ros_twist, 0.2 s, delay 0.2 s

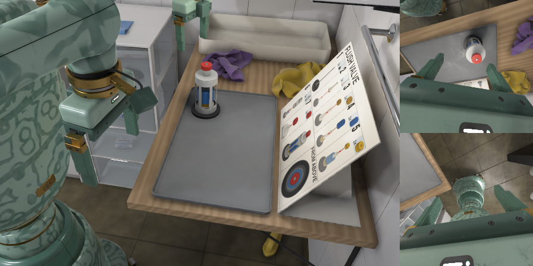R 409 -45 1123, 0 0 -100, 0 -100 0, 110. L 324 472 1062, 0 0 -100, 26 97 0, 90. Base. Camera 683 -359 1503, -28 70 -65, 93 38 0

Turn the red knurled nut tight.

finished: true
